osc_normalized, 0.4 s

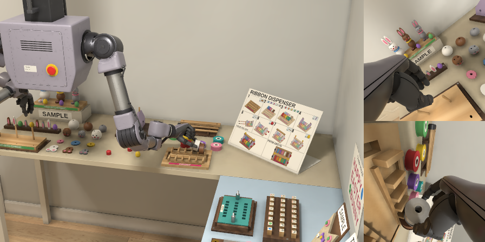R 367 -510 869, 2 -86 -50, 100 0 4, 31, tips 14 15 124, 23 76 126, 5 44 63, -12 42 56, -28 40 51. L 312 323 975, 0 0 -100, -100 0 0, 20, tips 15 -30 125, 22 -65 126, 5 -64 125, -11 -40 67, -27 -37 59. Base. Camera -1583 -865 1849, 90 19 -40, 21 -98 0

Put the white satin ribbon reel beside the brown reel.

[-0.003, 0.047, -0.071, -0.231, -0.017, -0.004, 0.69, 0.000, 0.000, 0.000, 0.000, 0.000, 0.000, 0.000, 0.000, 0.000, 0.000, 0.000, 0.000, 0.000, 0.000, 0.000, 0.000, 0.000, 0.000, 0.000, 0.000, 0.000, 0.58, 0.000, 0.000, 0.000, 0.000, 0.000, 0.000, 0.000, 0.000, 0.000, 0.000, 0.000, 0.000, 0.000, 0.000, 0.000, 0.000, 0.000, 0.000]
